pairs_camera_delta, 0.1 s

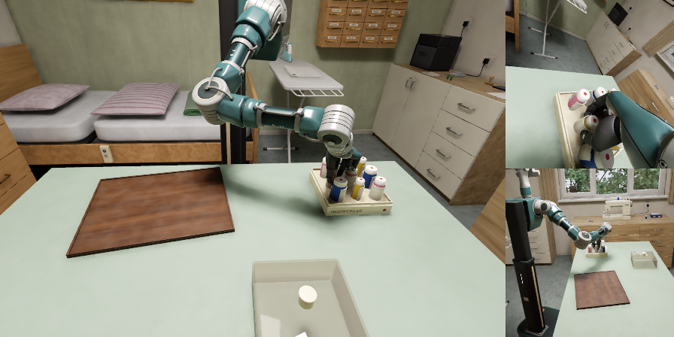R 235 23 745, -3 84 54, 65 -39 65, 21, tips 15 29 124, 24 66 125, 7 64 125, -10 43 55, -22 42 51. Base. Camera 487, 3 -84 -54

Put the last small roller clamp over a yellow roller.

position x=+0 y=+0 z=+0 grip=-7 thumb thumb_x=+0 thumb_y=+3 thumb_z=+0 index index_x=+0 index_y=-2 index_z=+0 middle middle_x=+0 middle_y=-1 middle_z=+0 ring ring_x=+0 ring_y=+0 ring_z=+0 little little_x=+0 little_y=-1 little_z=+1 | base forward=+0 left=+0 turn_left=+0.0
